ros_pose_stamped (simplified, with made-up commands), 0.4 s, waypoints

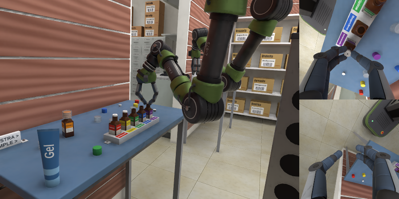R 500 -376 998, -5 5 -100, -70 71 7, 33, tips 0 -25 146, 12 24 146, -12 24 146. L 448 114 886, -6 -5 -100, 81 59 -8, 7, tips 0 12 145, 12 -13 145, -12 -12 146. Base. Camera -155 765 1091, 66 -72 -22, -73 -68 4
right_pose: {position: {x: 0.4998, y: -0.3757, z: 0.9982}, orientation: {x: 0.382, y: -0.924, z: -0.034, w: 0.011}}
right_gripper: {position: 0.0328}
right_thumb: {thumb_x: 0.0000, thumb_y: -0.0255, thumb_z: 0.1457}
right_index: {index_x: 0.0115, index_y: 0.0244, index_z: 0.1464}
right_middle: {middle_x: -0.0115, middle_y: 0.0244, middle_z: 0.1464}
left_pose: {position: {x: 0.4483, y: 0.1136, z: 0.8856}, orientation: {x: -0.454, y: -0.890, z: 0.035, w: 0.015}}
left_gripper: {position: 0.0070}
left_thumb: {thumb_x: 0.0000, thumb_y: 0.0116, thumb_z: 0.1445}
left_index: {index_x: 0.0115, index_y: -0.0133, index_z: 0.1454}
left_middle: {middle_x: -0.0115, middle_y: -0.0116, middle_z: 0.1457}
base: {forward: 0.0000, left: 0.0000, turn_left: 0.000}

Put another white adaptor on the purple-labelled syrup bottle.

right_pose: {position: {x: 0.5007, y: -0.3755, z: 0.9980}, orientation: {x: 0.382, y: -0.924, z: -0.034, w: 0.012}}
right_gripper: {position: 0.0330}
right_thumb: {thumb_x: 0.0000, thumb_y: -0.0258, thumb_z: 0.1458}
right_index: {index_x: 0.0115, index_y: 0.0247, index_z: 0.1465}
right_middle: {middle_x: -0.0115, middle_y: 0.0247, middle_z: 0.1465}
left_pose: {position: {x: 0.4485, y: 0.1138, z: 0.8975}, orientation: {x: -0.454, y: -0.890, z: 0.034, w: 0.020}}
left_gripper: {position: 0.0000}
left_thumb: {thumb_x: 0.0000, thumb_y: 0.0042, thumb_z: 0.1420}
left_index: {index_x: 0.0115, index_y: -0.0080, index_z: 0.1440}
left_middle: {middle_x: -0.0115, middle_y: -0.0047, middle_z: 0.1435}
base: {forward: -0.0004, left: 0.0000, turn_left: 0.000}
